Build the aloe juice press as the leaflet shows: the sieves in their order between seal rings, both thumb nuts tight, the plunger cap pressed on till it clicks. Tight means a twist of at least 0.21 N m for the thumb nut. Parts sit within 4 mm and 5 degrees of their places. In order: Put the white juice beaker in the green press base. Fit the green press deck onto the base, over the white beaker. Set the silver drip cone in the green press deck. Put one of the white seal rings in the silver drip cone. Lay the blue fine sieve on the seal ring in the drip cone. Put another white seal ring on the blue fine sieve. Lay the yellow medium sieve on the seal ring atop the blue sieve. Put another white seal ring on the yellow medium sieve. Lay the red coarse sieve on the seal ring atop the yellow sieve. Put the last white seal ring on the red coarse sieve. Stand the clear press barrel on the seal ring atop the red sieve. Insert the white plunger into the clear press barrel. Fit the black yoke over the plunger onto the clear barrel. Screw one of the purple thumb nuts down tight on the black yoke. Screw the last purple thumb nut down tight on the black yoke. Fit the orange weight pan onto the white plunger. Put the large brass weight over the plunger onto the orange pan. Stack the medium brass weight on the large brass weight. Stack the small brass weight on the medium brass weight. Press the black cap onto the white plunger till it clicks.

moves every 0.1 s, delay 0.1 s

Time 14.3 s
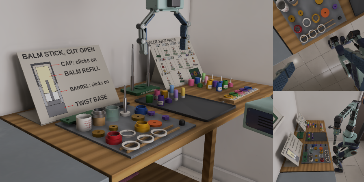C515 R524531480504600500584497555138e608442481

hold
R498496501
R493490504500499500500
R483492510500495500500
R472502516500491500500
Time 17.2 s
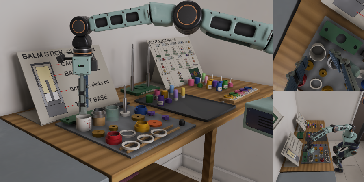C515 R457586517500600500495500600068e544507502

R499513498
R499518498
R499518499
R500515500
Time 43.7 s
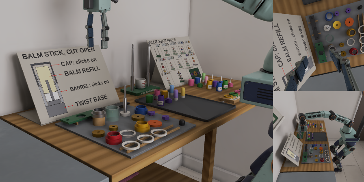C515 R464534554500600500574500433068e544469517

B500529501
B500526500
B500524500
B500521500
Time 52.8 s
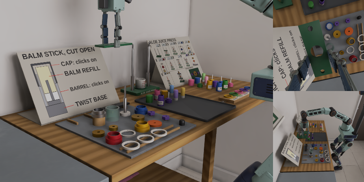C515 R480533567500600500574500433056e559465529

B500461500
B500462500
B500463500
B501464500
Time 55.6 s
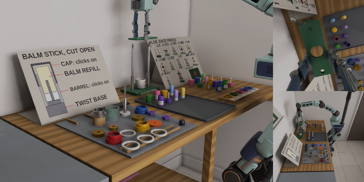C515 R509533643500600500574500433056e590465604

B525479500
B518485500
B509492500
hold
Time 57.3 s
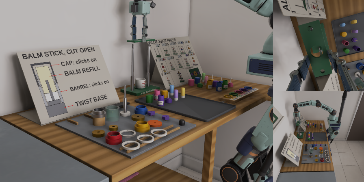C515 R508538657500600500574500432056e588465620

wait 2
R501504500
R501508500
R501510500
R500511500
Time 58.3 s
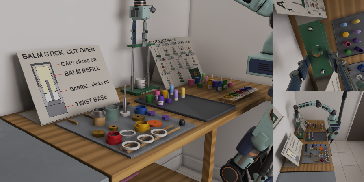C515 R508544657500600500574500432056e587465620

hold
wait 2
R500503500500501500500
R500506500
R500507500
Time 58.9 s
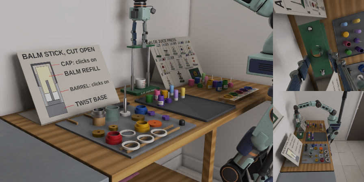C515 R508546657500600500573500432056e587466620

R500505500
R500503500
hold
hold
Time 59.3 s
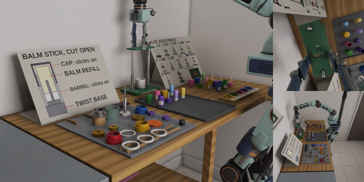C515 R508548657500600500573500432056e587466620

hold
R500509500
R500519500
R500528500
R500532500500499500500
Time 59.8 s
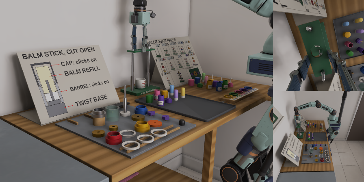C515 R508552657500600500573500432056e586467620

R500534500
R500534500
R500533500
R500532500
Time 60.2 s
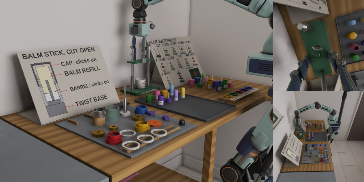C515 R508567657500600500574500432056e584472621

R500528500
R500521500
R500515500
R500509500
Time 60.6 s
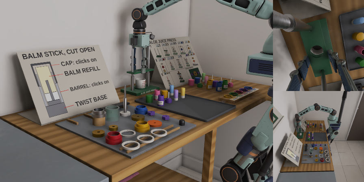C515 R508579657500600500574500432056e582477621

R500504500
hold
hold
R500500500500500500514
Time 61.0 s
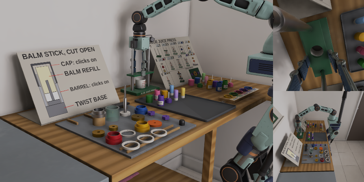C515 R508582657500600500574500432056e581479622

R500500500500500500507
hold
hold
R501494500
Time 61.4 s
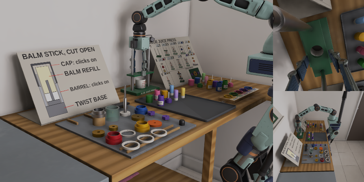C515 R508582657500600500574500432063e581479622

R501484500
R500470500
R500458500
R500450500
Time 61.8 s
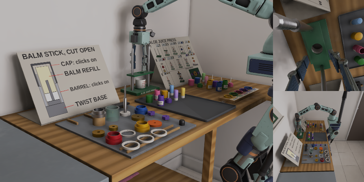C515 R508573657499600500574500432063e583475621

R500448500
R500450498500497499500
R499450496500492499500
R497451490500489499500
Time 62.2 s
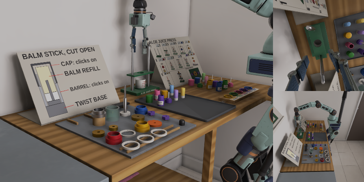C515 R508550657500600500576501435063e586467620

R495454484500487500500
R493466475500487500505
R490480465500487499500
R487498458500486499500
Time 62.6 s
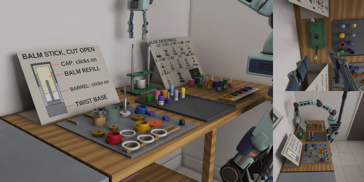C515 R505532648499600500587501451066e588463617

R486515458500485500500
R487526459499484500500
R487532462499485500500
R488537467500486500500
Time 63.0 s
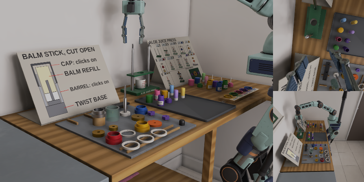C515 R499539630500600500596500472068e585465609

R490540470500486500500
R492540475500488500500
R494537482500490501500
R497531489500493501500
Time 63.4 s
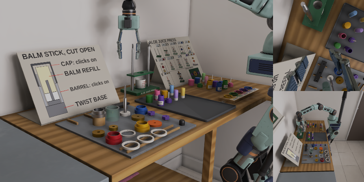C515 R495557618501600500600499492068e581471604

R498520495
R499511498
R500504499
hold
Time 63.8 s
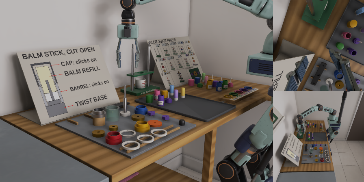C515 R494565615500600500600500496068e579474603

hold
hold
B498502500
B493507500
B485513500
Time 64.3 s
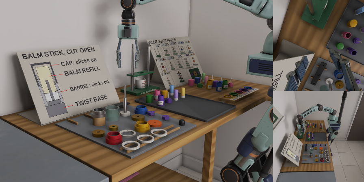C515 R495565615500600500600500496068e579474602

B477519500
B471525499
B467530499
B464532499
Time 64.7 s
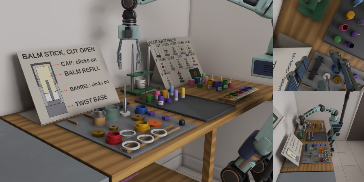C515 R496565604500600500600500496068e581474591

B462533500
B462533500
B464532499
B468528499
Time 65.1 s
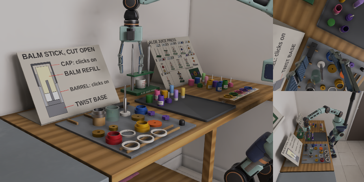C515 R499565582500600500600500496068e583474569

B473524500
B478519500
B486512500
B493506500
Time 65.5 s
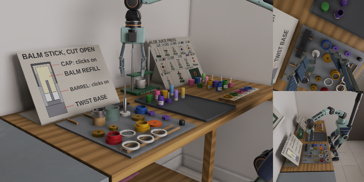C515 R501564565500600501600500495068e585474552

B499503500
B501506500
B500512500
B500518500
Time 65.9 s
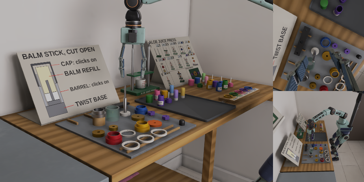C515 R500564563500600500600500495068e585474549

B500523500
B500527501
B499530501
B499532501
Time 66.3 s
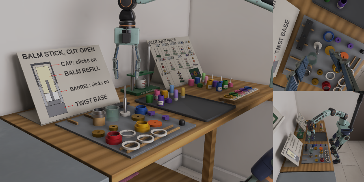C515 R494565555500600500600500496068e578474542

B500534500
B500536501
B500535501
R500500500 B500534501
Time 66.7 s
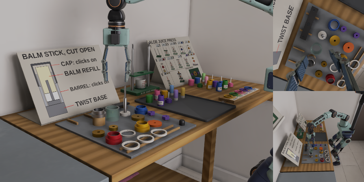C515 R483565544500600500600500496068e568474531

B500531500
B500528500
B500524501
B500521501
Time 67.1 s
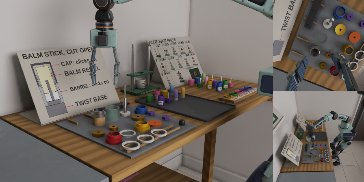C515 R474565533500600500600500496068e559474520

B500516500
B500510500
hold
hold
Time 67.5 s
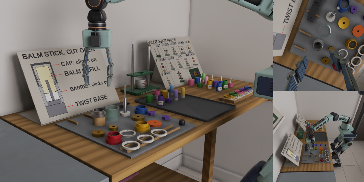C515 R469565527500600500600500496068e554474514

hold
hold
hold
R500508502
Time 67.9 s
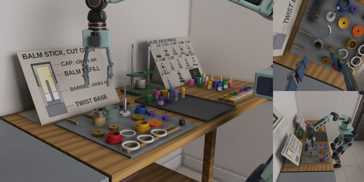C515 R469565527500600500600500496068e554474515

R500517504
R499525506
R500530507
R500530505
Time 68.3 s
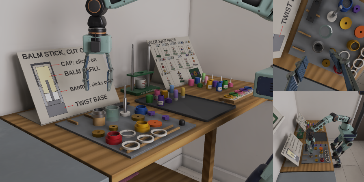C515 R469571529500600500600500496068e553477515

R500526501
R499519500
R500512500
R500505500
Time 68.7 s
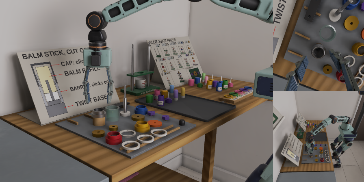C515 R469582530500600500600500496068e551483516

hold
R500500500
hold
R500501500
R500507500
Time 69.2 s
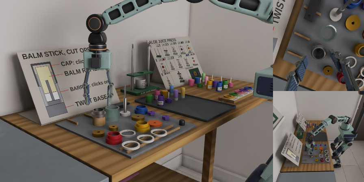C515 R469584530500600500600500496068e551483516

R500515500
R500519500
R500520500
R501516500
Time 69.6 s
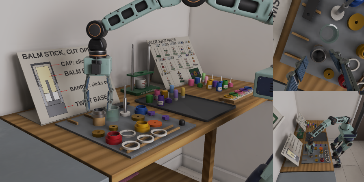C515 R469590530500600500600500496068e550486516

R500511500
hold
hold
hold
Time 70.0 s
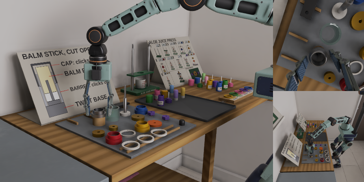C515 R469594530500600500600500496068e549489516

R500500501499500500480
hold
hold
R500500499
hold
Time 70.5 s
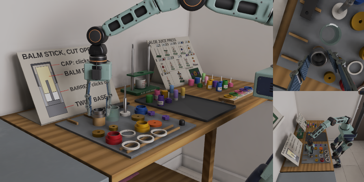C515 R469594530500600499600500496055e549490517

hold
R500498500500500500491
R500491500
R500481500
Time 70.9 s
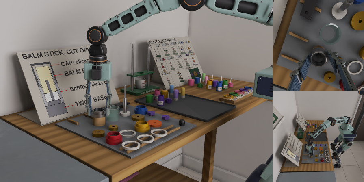C515 R469594530500600499600500496055e549489517

R500474500
R500473500
R501478500
R500486500
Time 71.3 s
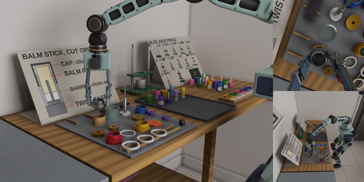C515 R469583530500600499600500496055e551483517

R500494500
hold
hold
R501488503
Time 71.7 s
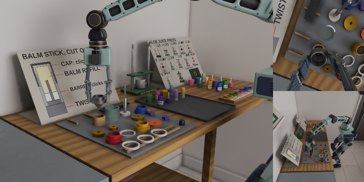C515 R469581530500600499600500496055e551481517

R502475506
R505462513
R508456519
R510454525
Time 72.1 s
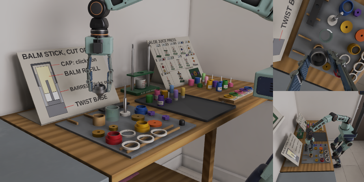C515 R471569534499600500600501496055e553476518

R511455528
R511457529
R511457531501500499500
R512460532
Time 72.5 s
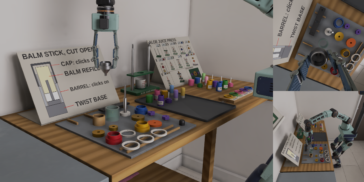C515 R475549546500600499600500496055e559466523

R513461534
R513463534
R513465534
R512473531
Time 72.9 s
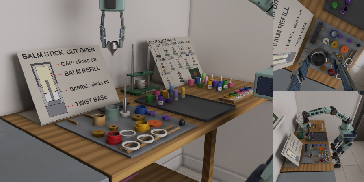C515 R481532561500600500600500496055e563463529

R511480528
R507492519
R504501510
R501503504
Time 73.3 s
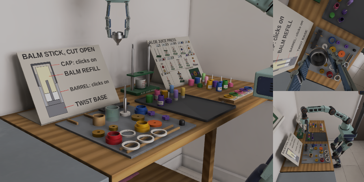C515 R485525571500600500600500496055e564464535

hold
hold
hold
B500498500
B500494500
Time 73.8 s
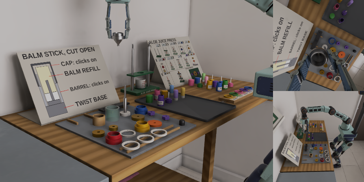C515 R485526572501600500600499496055e564464536

B500489500
B500484500
B500479499
B500474499
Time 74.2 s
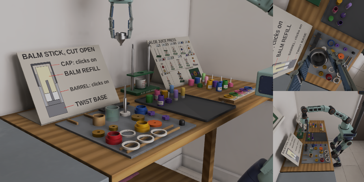C515 R489526576501600500600499496055e567464539

B500470500
B501467500
B501465499
B500465499
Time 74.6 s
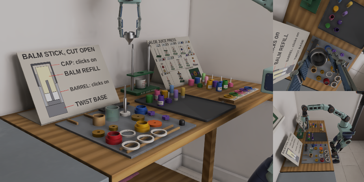C515 R498526587500600500600500496055e576464549

B500466500
B500466500
B500467499
B500470499
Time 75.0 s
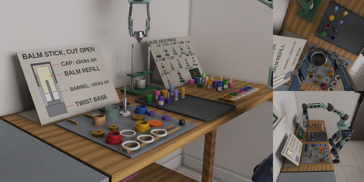C515 R508526598500600500600500496055e586464560

B501474500
B501479500
B500484500
B500489500
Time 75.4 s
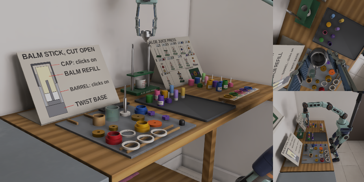C515 R515526607500600500600500496055e594464570

B500495500
B502497500
B508493500
B516486500
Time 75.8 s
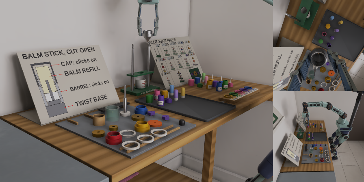C515 R517526609500600500600500496055e596464572

B523479500
B529474500
B534470500
B538467500
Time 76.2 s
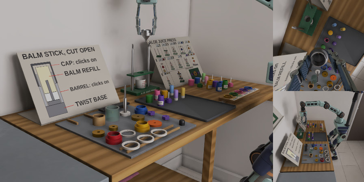C515 R515525623500600500600500496055e595464584

B538467500
B538467500
B535470500
B530474500
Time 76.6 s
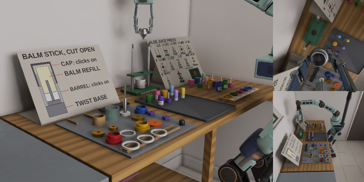C515 R512526646500600500600500496055e592464606

B525478500
B518484500
B511491500
hold
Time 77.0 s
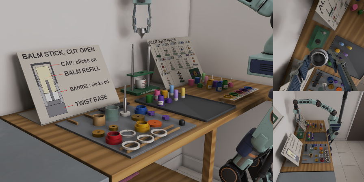C515 R511526659500600500600499495055e590464622

hold
hold
hold
hold
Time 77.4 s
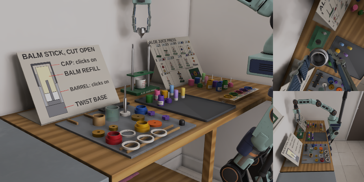C515 R511526659500600500600500496055e590464622

hold
R500510502
R500521503
R500533503
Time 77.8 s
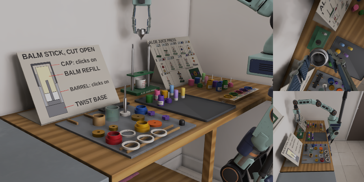C515 R511529660501600500600499496055e590464623

R499539502500500501500
R499543501
R500543501
R500543500
